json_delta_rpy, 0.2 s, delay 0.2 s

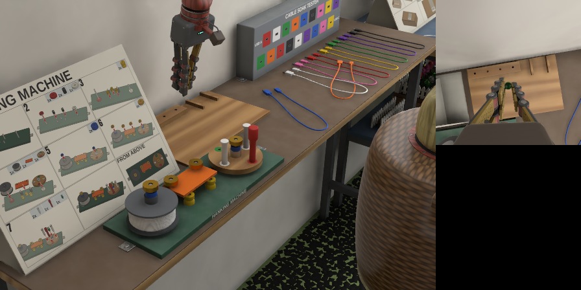R 668 28 119, 21 -4 -98, -17 -99 0, 14. Base. Camera -178 1136 761, 48 -71 -51, -83 -56 0

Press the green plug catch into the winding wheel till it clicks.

{"arm": {"position": {"x": -37.3, "y": 20.6, "z": 4.8}, "rotation": {"roll": 0.1, "pitch": 0.0, "yaw": 0.7}, "grip": 0.00}}
